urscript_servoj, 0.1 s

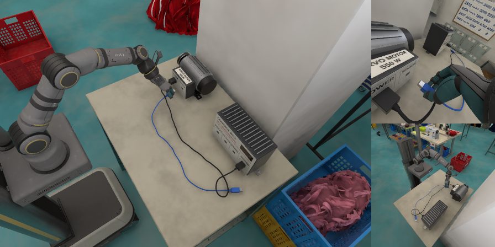R joints -5 38 8 82 -52 62 131, 601 -21 59, 31 0 -95, 4 -100 1, 12, tips 13 26 104, 18 50 105, 3 51 104. Torso joints 494. Base. Camera 227 -634 925, 33 43 -84, 82 -57 3
servoj([-0.0839, 0.6546, 0.1310, 1.4269, -0.9160, 1.0738, 2.2853])
rq_move(216)
set_thumb([0.013, 0.026, 0.104])
set_index([0.018, 0.050, 0.105])
set_middle([0.003, 0.051, 0.104])
set_torso([0.494])
set_base([0.000, 0.000, 0.0000])

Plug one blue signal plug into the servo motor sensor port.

servoj([-0.0834, 0.7681, 0.1365, 1.2337, -0.8865, 1.1620, 2.1867])
rq_move(255)
set_thumb([0.015, 0.037, 0.101])
set_index([0.017, 0.041, 0.102])
set_middle([0.003, 0.048, 0.103])
